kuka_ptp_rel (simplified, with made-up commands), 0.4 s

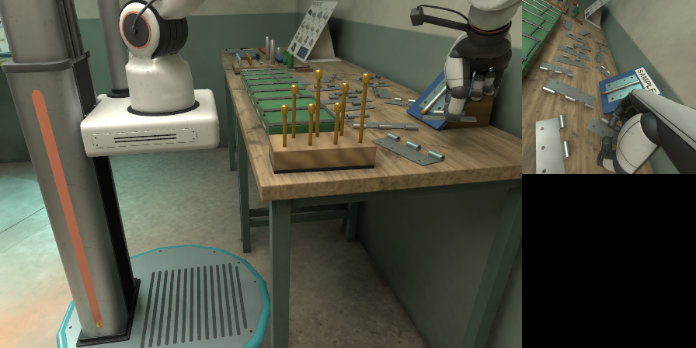R joints 32 43 74 16 81 -129, 671 -223 874, -2 -1 -100, 55 84 -2, 9, tips 25 44 155, 26 87 156, 9 62 91, -14 58 81, -31 59 73. Torso joints 471. Base. Camera 165 -906 1118, 13 89 -43, 99 -16 -2

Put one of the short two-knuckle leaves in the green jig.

PTP_REL {A1 -5.16, A2 -11.67, A3 15.91, A4 0.57, A5 -3.90, A6 -1.82}
GRIP(0.0)
SET_middle({middle_x 0.0, middle_y 1.8, middle_z -1.5})
SET_ring({ring_x -0.5, ring_y 3.1, ring_z -1.7})
SET_little({little_x -0.5, little_y 0.9, little_z -0.6})
